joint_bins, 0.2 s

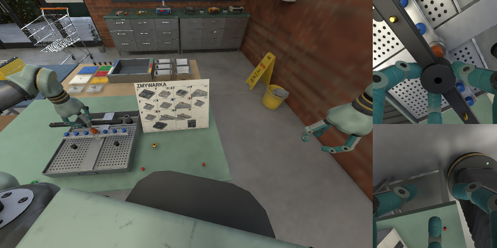R joints 111 70 -102 113 -119 116 34, 411 -382 286, 0 0 -100, -87 50 0, 48, tips 0 -32 147, 28 16 147, -28 16 147. L joints 62 86 -64 96 -126 105 -10, 378 568 189, 2 1 -100, 97 24 2, 32, tips 0 29 145, 21 -12 146, -16 -10 145. Torso joints 474. Base. Camera 100 16 654, 62 12 -78, 20 -98 0

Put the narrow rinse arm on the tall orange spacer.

128 128 128 128 128 128 128 87 128 128 128 128 128 128 128 128 128 126 128 127 128 129 124 129 31 128 128 128 128 128 128 128 128 128 128 128 128 128
